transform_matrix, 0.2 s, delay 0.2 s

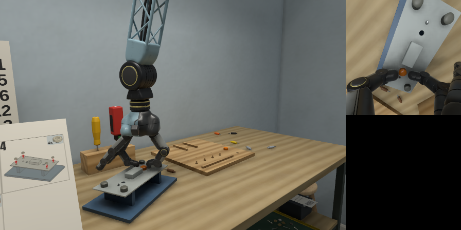R 700 -76 66, 0 -1 -100, 94 35 0, 21, tips 0 -23 157, 30 123 158, 0 21 160, -30 121 160. Camera 296 537 349, 43 -89 -17, -90 -43 -2
matrix: -0.348 0.938 -0.002 0.700 0.938 0.348 -0.009 -0.076 -0.008 -0.005 -1.000 0.066; gripper: 0.021; thumb: 0.000 -0.023 0.157; index: 0.030 0.123 0.158; middle: 0.000 0.021 0.160; ring: -0.030 0.121 0.160

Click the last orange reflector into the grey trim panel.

matrix: -0.335 0.942 -0.002 0.696 0.942 0.335 -0.009 -0.089 -0.008 -0.005 -1.000 0.103; index: 0.030 0.124 0.158; middle: 0.000 0.021 0.159; ring: -0.030 0.124 0.157
